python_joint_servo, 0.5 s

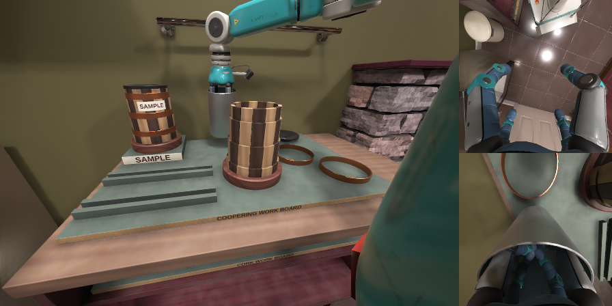R joints 84 72 -85 77 -85 77 121, 549 -453 164, 11 -8 -99, 15 99 -6, 0, tips 0 -6 119, 9 0 121, 0 4 119, -6 0 120. L joints 82 100 -58 130 -65 94 -101, 314 359 281, 1 -1 -100, -89 -46 0, 102, tips 0 58 123, 58 0 123, 0 -58 123, -58 0 123. Torso joints 450. Base. Head -46 26. Camera 141 -67 255, 62 -65 -44, -72 -69 0
right.servo_j([1.462, 1.263, -1.482, 1.353, -1.478, 1.349, 2.112])
right.gripper.move(0.000)
right.move_thumb(0.000, -0.006, 0.119)
right.move_index(0.009, 0.000, 0.121)
right.move_middle(0.000, 0.004, 0.119)
right.move_ring(-0.006, 0.000, 0.120)
left.servo_j([1.429, 1.745, -1.014, 2.263, -1.130, 1.642, -1.767])
left.gripper.move(0.102)
left.move_thumb(0.000, 0.058, 0.123)
left.move_index(0.058, 0.000, 0.123)
left.move_middle(0.000, -0.058, 0.123)
left.move_ring(-0.058, 0.000, 0.123)
torso.move(0.450)
base.move(0.000, 0.000, 0.000)
head.move(-0.807, 0.449)

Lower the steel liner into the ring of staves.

right.servo_j([1.673, 1.429, -1.430, 1.542, -1.329, 1.623, 2.162])
right.gripper.move(0.070)
right.move_thumb(0.000, -0.040, 0.122)
right.move_index(0.047, 0.000, 0.123)
right.move_middle(0.000, 0.044, 0.119)
right.move_ring(-0.043, 0.000, 0.119)
left.servo_j([1.430, 1.746, -1.013, 2.264, -1.130, 1.642, -1.767])
left.move_index(0.058, 0.000, 0.124)
left.move_middle(0.000, -0.058, 0.124)
left.move_ring(-0.058, 0.000, 0.124)
